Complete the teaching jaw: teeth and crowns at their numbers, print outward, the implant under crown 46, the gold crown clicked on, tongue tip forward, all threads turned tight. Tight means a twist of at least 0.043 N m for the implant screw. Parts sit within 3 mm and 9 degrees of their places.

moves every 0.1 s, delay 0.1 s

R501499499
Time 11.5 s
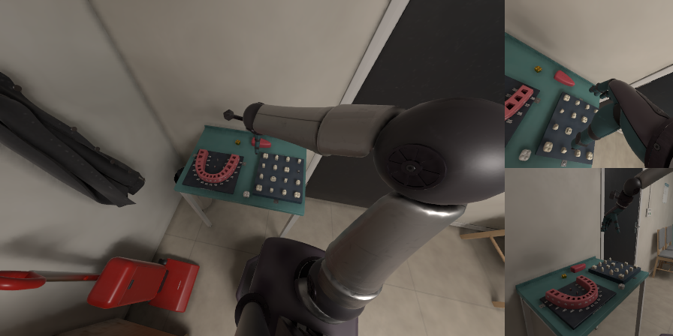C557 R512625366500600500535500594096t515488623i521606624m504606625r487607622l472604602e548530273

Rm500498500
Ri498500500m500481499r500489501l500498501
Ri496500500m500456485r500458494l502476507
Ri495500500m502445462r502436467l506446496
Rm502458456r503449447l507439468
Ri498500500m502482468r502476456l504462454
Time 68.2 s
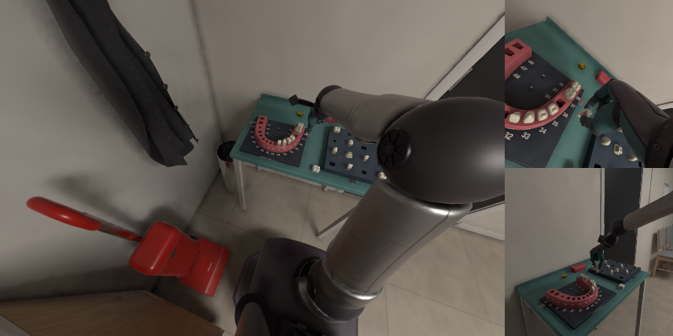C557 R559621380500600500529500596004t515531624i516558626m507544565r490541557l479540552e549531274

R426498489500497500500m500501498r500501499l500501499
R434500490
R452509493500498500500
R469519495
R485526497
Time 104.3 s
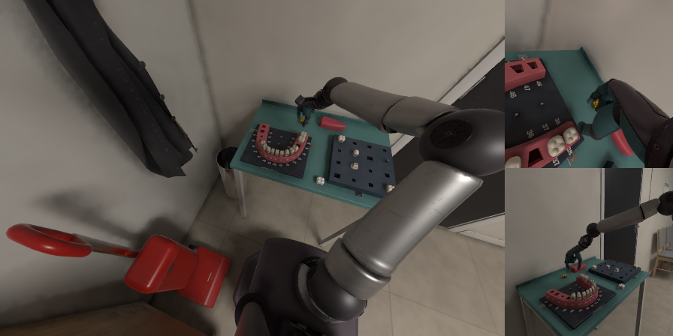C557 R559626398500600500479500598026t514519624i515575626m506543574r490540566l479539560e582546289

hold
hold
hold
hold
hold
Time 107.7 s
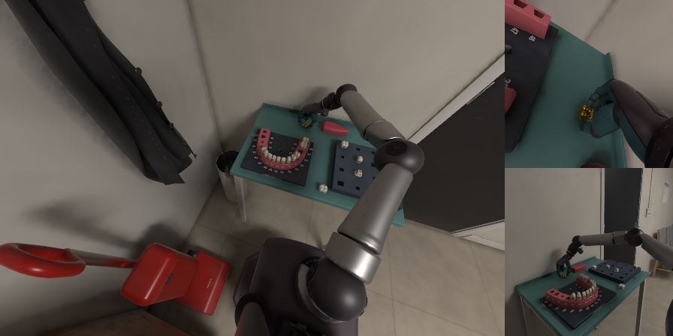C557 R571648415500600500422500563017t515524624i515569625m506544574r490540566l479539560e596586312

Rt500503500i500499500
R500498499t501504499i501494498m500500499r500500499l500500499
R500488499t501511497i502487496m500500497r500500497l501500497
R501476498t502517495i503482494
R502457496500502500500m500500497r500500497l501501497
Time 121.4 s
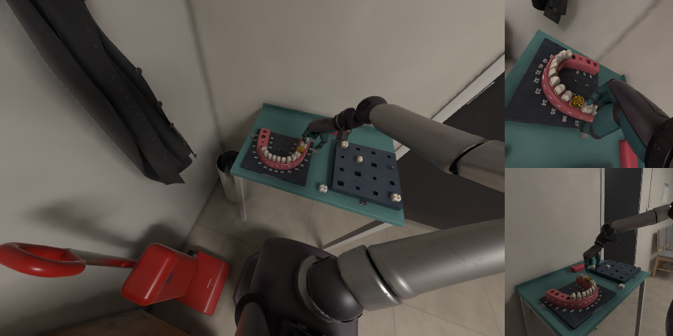C557 R566627363500600500423500563020t515522624i515572625m507543569r490541560l478540554e607551264

R581501482500520500500t500502500i500498500r500500503
R581501482500520500500t500505499i500496499
R581501482500520500500t500500501i500500501
R581501482500520500500t500503500i500496500
R581502482500520500500t500500501i500499501
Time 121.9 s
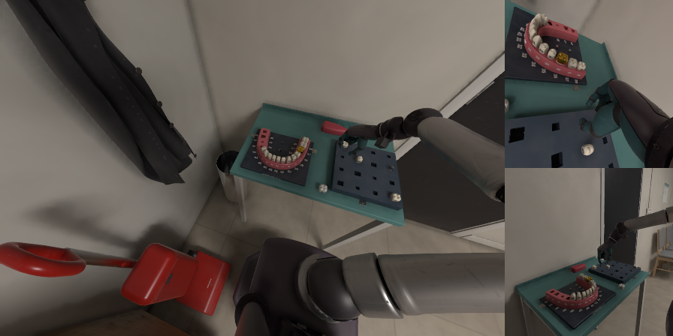C557 R600627355500600500444500583015t515526624i515568625m507543574r490540566l479539559e610552250

R581502482500521499500t500505499i500495499r500500499
R580502482500520499500t500499500i499500500r500499500
R575503483500519499500t499500500e510510491
R567506484500517500500t500498501r500500501
R549518488500513500500i500501500
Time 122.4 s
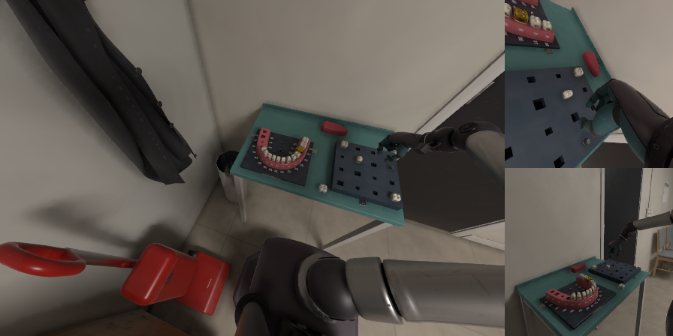C557 R634628348500600500471500596013t515527624i515566625m507543574r490540566l479539559e613555244

R530529492
R513533497500503499500
R504530499
R500520499
hold
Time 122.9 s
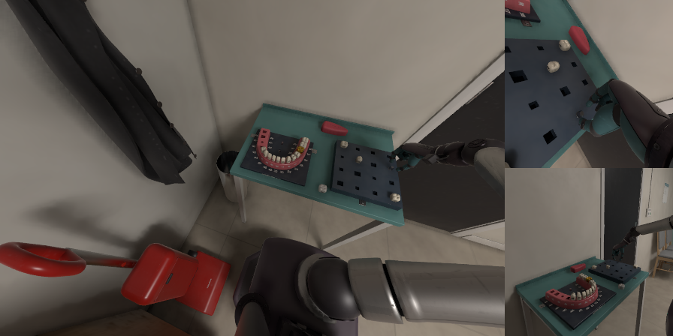C557 R647638345499600500482500598014t515526625i515567625m507543574r490540566l479539559e618561243

hold
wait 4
R498499500
hold
hold
hold
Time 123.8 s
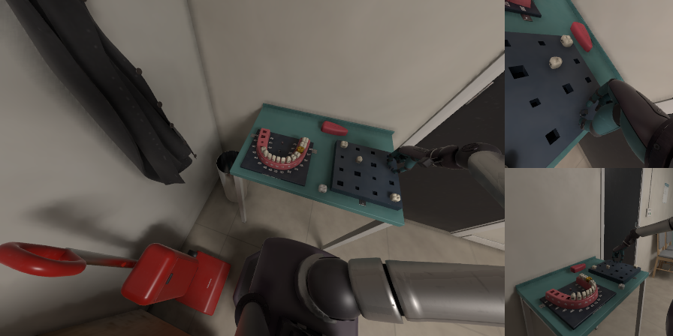C557 R647642345500600500482500598014t515526625i515567625m507543574r490540566l479539559e619562243

Rt500506499i500496500
R498500499
Rt500506500i500496500
R499501499i501495500
R499500500t500503500
R499497500t500504500i501495500
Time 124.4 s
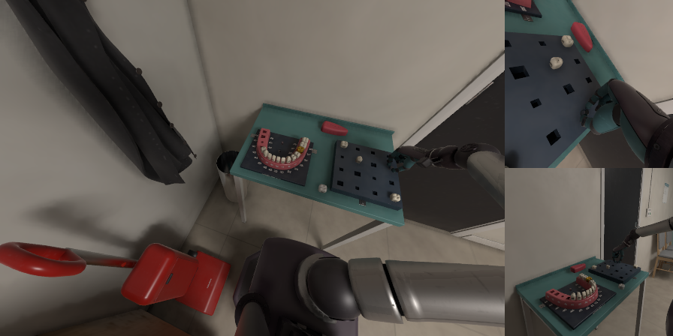C557 R647642345500600500482500598005t515532624i515562625m507543574r490540566l479539559e619562243

R499488500t500505500i500496500
R498476500t500501500i500499500
R492460501500497500500t501506498i501494498r500500499
R483450503500493500500t501512495i502487495m500500497r500500497l500500497
R464456508500484500500t502517493i503484493
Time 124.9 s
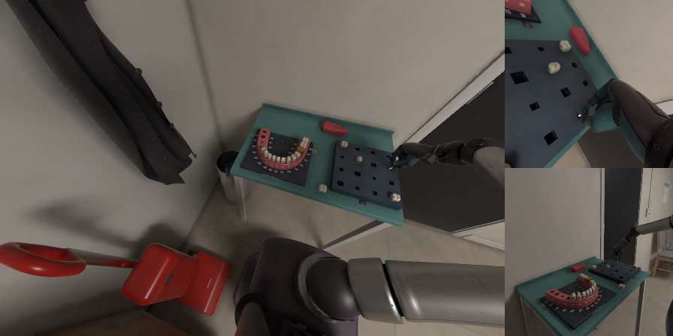C557 R646636345500600500481500598002t515535625i516559626m507543574r490540566l479539559e617559243

R445469513500476500500t501516494m500500497r500500497
R432484517500470500500i502484494m500500497r500500497l501501498e501502512
R427493518500467500500i502484494m500500497r500500497l501501498e504506517
R425498518500466500500t502516495m500500497r500500497l501501498e506509522
R425499517500466500500m500500497r500500497l500500498e506509528
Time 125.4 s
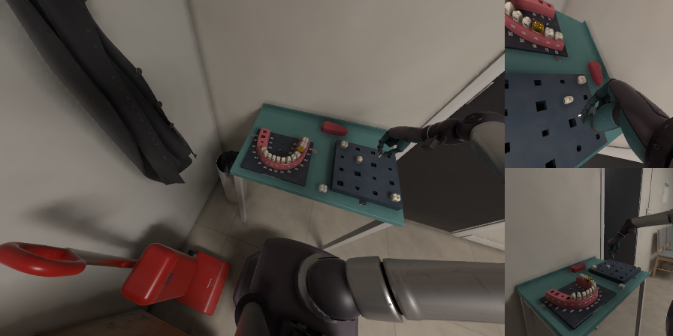C557 R625623351500600500450500587000t515536624i516558625m507544569r490540562l479540555e614556246

R425499517500467500500
R425499517500467501500m500500497r500501497l500500498
R425499518500467501500
R425500518500466500500
R425499518500466500500m500501498r499501499l500501499
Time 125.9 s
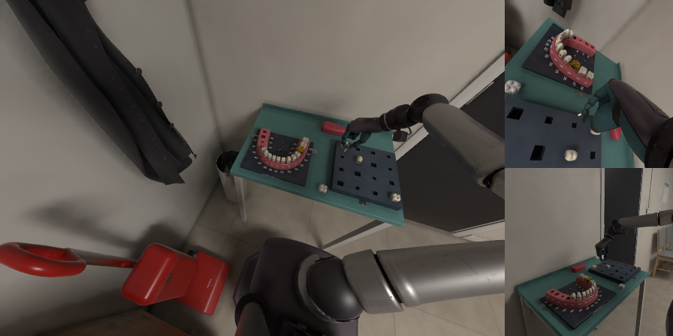C557 R594623359500600500415500552000t515536624i516558625m507544565r490541558l479540552e616560260

R425499518500466500500
R425499518500467501500e484518560
R425499518500467500500r500501499l500501499e478520563
R425500518500467500500e470520564
R425499518500467500500e461519565
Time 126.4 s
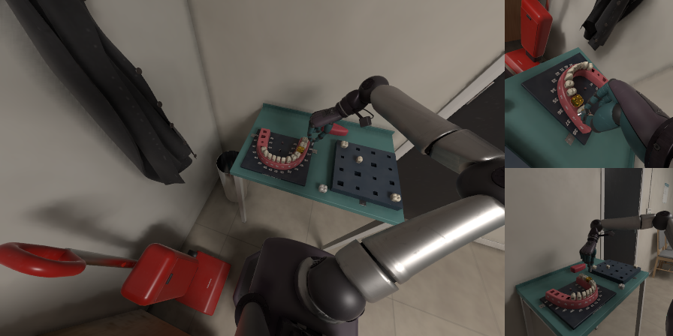C557 R562623367500600500400500505000t515536624i516558625m507545563r490542557l478542551e611566284

R426500518500467500500e453520564
R426500517500467500500
R428500517500468500500
R433500515500470500500
R446507512500475500500
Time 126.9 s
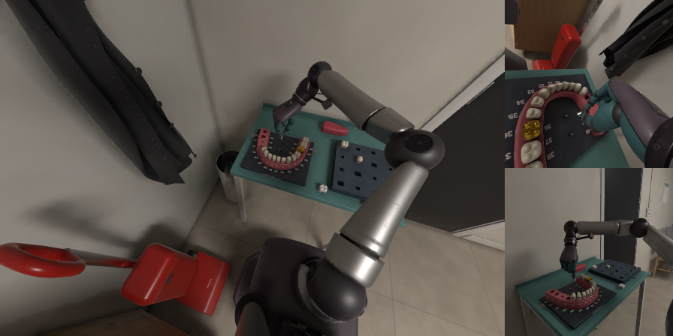C557 R531623375500600500410500457000t515536624i516558625m507545563r490542556l478542551e591574310

R460515508500482500500
R478521504501490500500
R490522501
R498516500t503516494r500501500
hold
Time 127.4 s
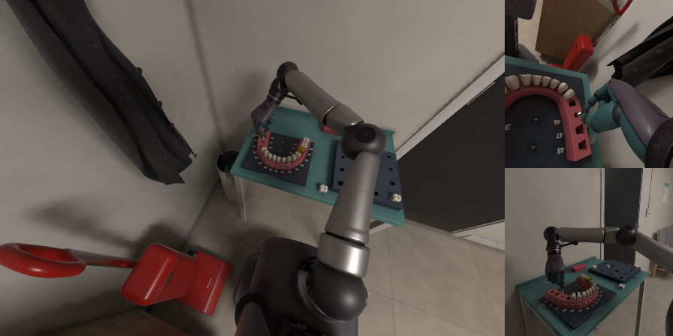C557 R515629379500600500423500436000t515536624i516558625m507545563r490542556l478542551e574581322

hold
hold
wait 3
R502499498
hold
hold
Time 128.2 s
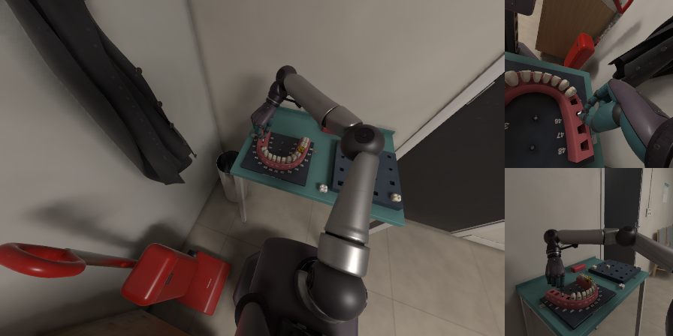C557 R515631379500600500423500436000t515536624i516558625m507545563r490543556l478542551e575582322

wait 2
R500500498
R499500497
R498502497
R499503497
R500505498
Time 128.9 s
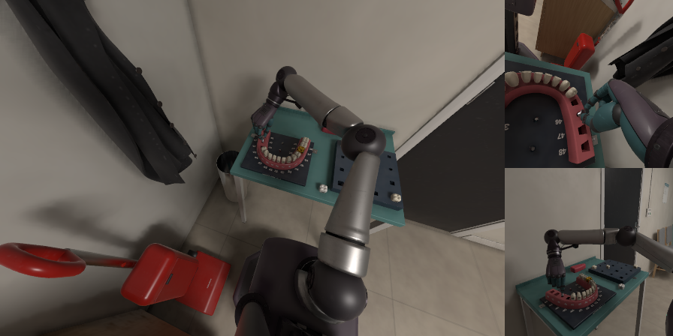C557 R514632379500600500423500436000t515536624i516558625m507545563r490543556l478542551e575581322

R501506499
R501507499
R500507499
R500507498
R501506498
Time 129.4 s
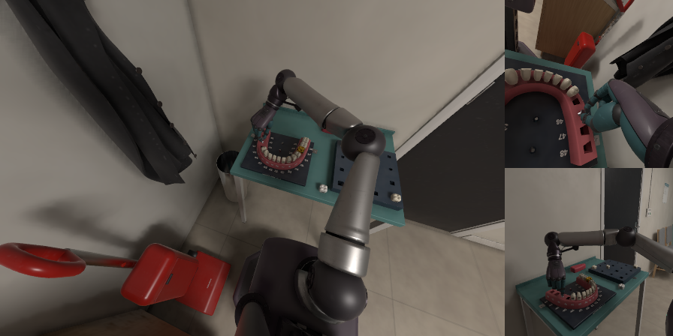C557 R514635379500600500423500436000t515536624i516558625m507545563r490543556l478542551e576582322

R501505499
hold
R500499498t503517494i502486495
hold
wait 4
R501499498500511500500
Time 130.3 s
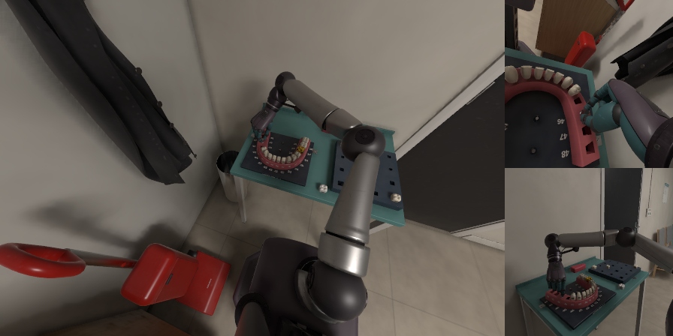C557 R514636379500600500423500436001t515535624i516556625m507545563r490543556l478542551e576583322

R501499498500525500500
R501499498500543500500i502488495
R501499499500558501500
R501499499500568501500
R501499499500572501500
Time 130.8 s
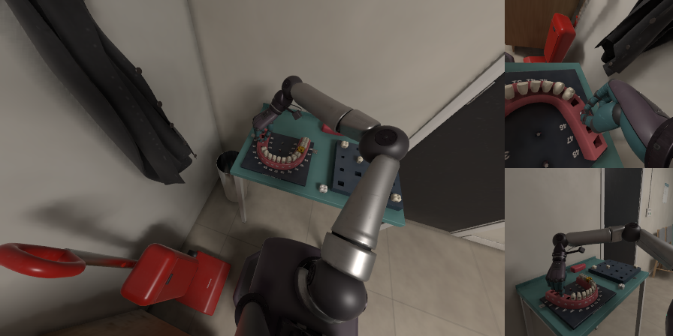C557 R514636379501600500404501472001t515535624i516557625m507545563r490543556l478542551e585576315

R500500498500573501500
R500500498500572500500
R501500498501564501500
R501500498501555500500
R501501499501549500500
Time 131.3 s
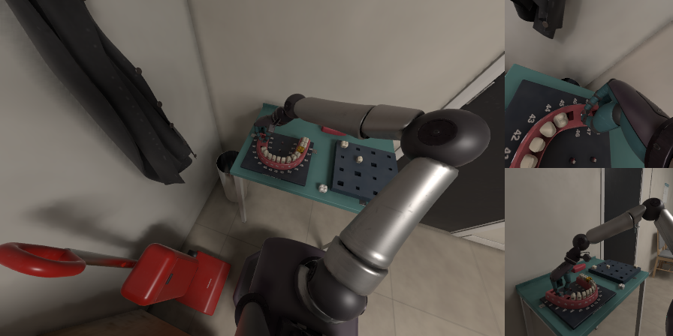C557 R514637379501600498427502568001t514535624i516557625m507545563r490543556l478542551e579548295

R501500499501545500500e423469474
R501500498501544500500t506516495i502488496e429479478
R501500498501543500500
R501500498501544499500
R501500499501550499500
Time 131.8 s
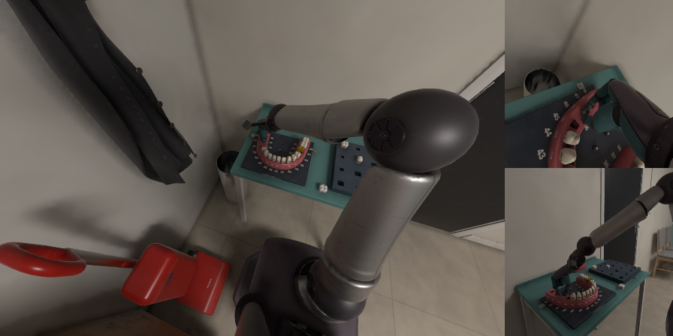C557 R515637379499600499485501599000t515536624i516557625m507545563r490543556l478542551e549535285

R501500499501556499500
R501500499501563499500
R501500499501568498500
R501500499500572498500t501516494
R501500498500573498500
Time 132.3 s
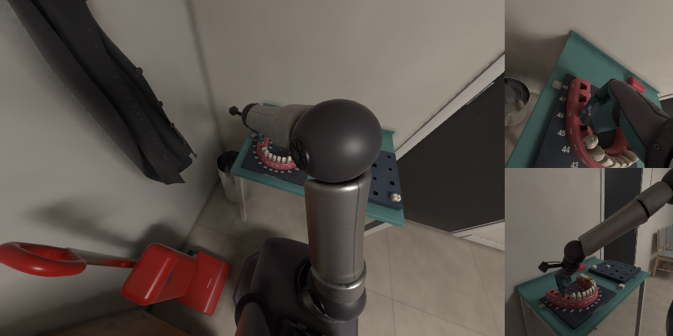C556 R515637379499600499562501578001t517535624i516557625m507545563r490543556l478542551e526539284

R501500498500573499500
R501500498500572499500
R501500498499563499500
R501500498499551499500t502515495i501491497
R501500498499535499500t501506499i500496499
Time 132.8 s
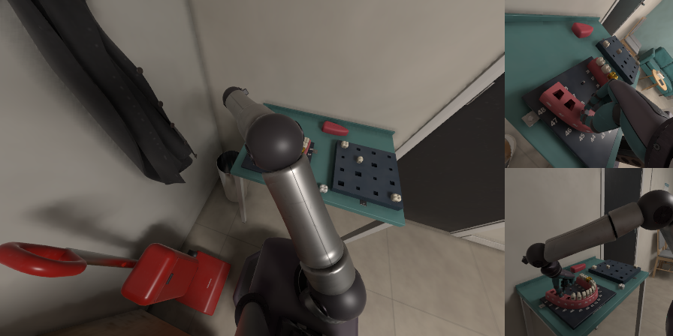C557 R516636379499600501600501495001t516534624i516556625m507545563r490543556l478542551e512555299

R501500498499520500500t501499500i500501500
R501500498499501500500t501497500i500503500
R501500498500482500500t501496500i500505500
R500499499500461500500t500496499i499506500m500500503r500498503l500498503
R500498499501444500500t500496499i499505500m500499504r500497504l500499503e509460463
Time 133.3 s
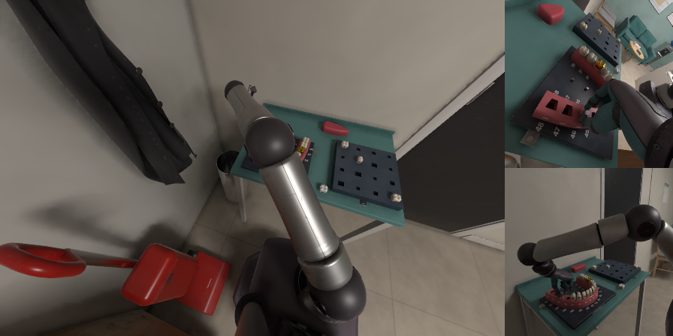C557 R516637378500600499592500461005t516531625i516558625m507545563r490543556l478542551e512561304

R500498500500432500500t499498500i499504501m499499508r500500505l501498505
R500499500500426500500t499500500r500499503l501499503
R499499499500424500500
R498499499501424501500t500501500m500500502r500500502l500500502
R498498498501429501500m500500502r500500502l500500502
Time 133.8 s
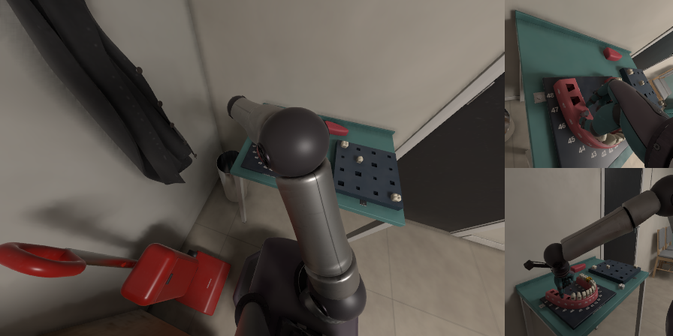C557 R516637379500600499584501554012t515528624i515566626m506543571r490540562l479540556e519543288

R498498498501435501500m500500502r500500502
R499498498501442500500m500500502r500500502l500500502
R500498499502449501500r500500502
R500498500502454501500r500500502
R500498500501457501500m500501501l501499501
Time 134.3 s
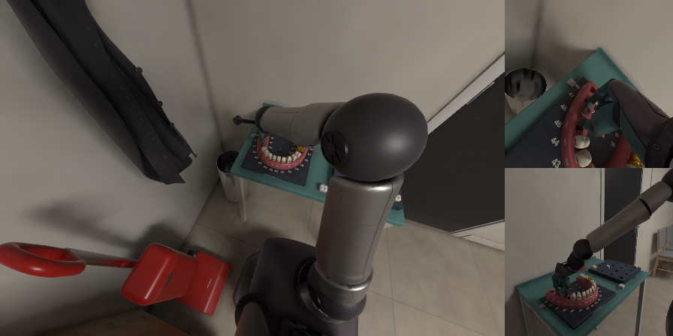C557 R515637379500600498506502600011t515528624i515566626m506543573r490541565l478540559e539535282

R500498500501458501500
R500498500500456501500i500500499e583525525
R501497500500455502500
R501497500500451502500
R501496499500442502500
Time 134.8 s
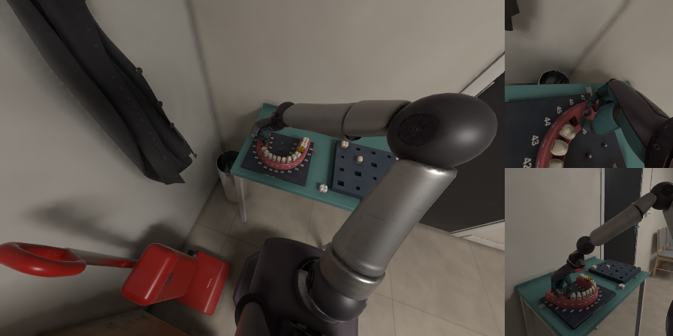C557 R514637379502600499445502584011t515528624i515565625m506544574r490540566l479539560e568541291

R502495499500433502500
R503496500500427502500i500500501
R504497500500425502500
R503499498499425502500
R502500498499429501500
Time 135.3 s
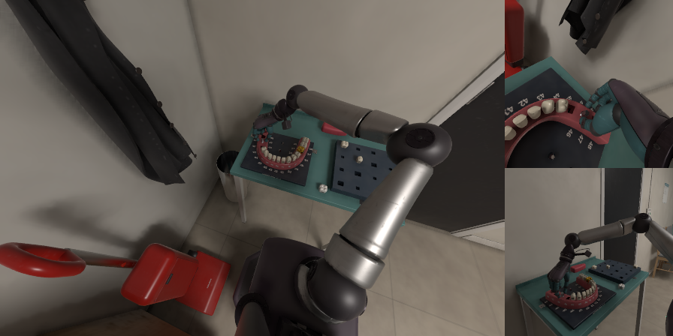C557 R514636379501600501400501504011t515528624i515566626m506544574r490540566l479539560e589570308

R502501497498440501500
R502501497498454500500t500505500i500494500
R502500497498470500500
R501499498499483500500i501493500
Rt500504500i501493500
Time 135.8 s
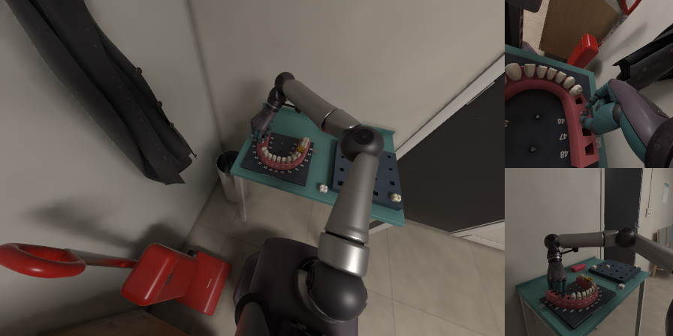C557 R514637378499600500429500430006t515531624i515561626m506544574r490540566l479539560e575584323

Rt500499500i501493500
Rt500501500
Rt500507498i501492497m500500499r500500499l500500499
Rt501515496i502488495m500500497r500500497l500500497
Rt502518494i503484493l501500497
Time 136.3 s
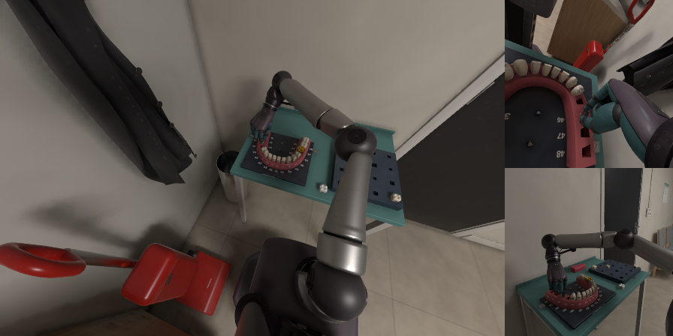C557 R514636378499600500433499426003t515531625i516556627m506544574r490540566l479539560e572585324

R501499499500508500500m500500497r500500497
R500499499500519500500t502517494i503483493m500500497r500500497l501501497e520496492
R500499499500536500500m500500497
R500499499500552500500m500500497r500500497
R500499499500563500500m500500497r500500497l500500498
